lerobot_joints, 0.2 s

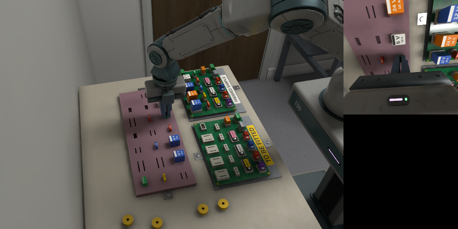R joints -16 51 -45 99 46 50 41, 574 -132 16, 0 1 -100, -100 0 0, 4. Torso joints 549. Base. Camera 711 566 730, -15 -69 -71, -98 22 0
{"j1.pos": -16.3, "j2.pos": 51.1, "j3.pos": -44.6, "j4.pos": 99.2, "j5.pos": 46.2, "j6.pos": 50.1, "j7.pos": 40.6, "grip.pos": 4, "t1.pos": 549.2, "forward.pos": 0.0, "left.pos": 0.0, "turn_left.pos": 0.0}

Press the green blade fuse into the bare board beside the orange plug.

{"j1.pos": -17.8, "j2.pos": 49.7, "j3.pos": -46.8, "j4.pos": 99.4, "j5.pos": 45.6, "j6.pos": 52.0, "j7.pos": 41.0, "grip.pos": 0, "t1.pos": 549.1, "forward.pos": 0.1, "left.pos": 0.0, "turn_left.pos": 0.0}
